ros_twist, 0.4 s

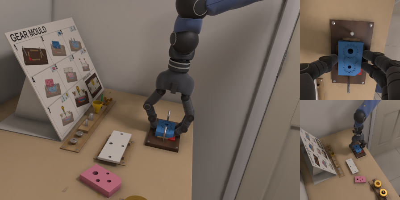R 749 -353 857, 1 0 -100, -92 -39 -1, 52, tips 0 -38 176, 15 37 178, -15 37 178. Base. Camera 438 355 1243, 44 -81 -38, -84 -52 16

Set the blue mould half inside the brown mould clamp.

twist: {linear: {x: 0.000, y: 0.000, z: 0.030}, angular: {x: 0.00, y: 0.00, z: 0.00}}
gripper: {position: 0.063}
thumb: {thumb_x: 0.000, thumb_y: -0.012, thumb_z: 0.000}
index: {index_x: 0.000, index_y: 0.011, index_z: 0.000}
middle: {middle_x: 0.000, middle_y: 0.008, middle_z: 0.000}
cmd_vel: {linear: {x: 0.000, y: 0.000}, angular: {z: 0.000}}
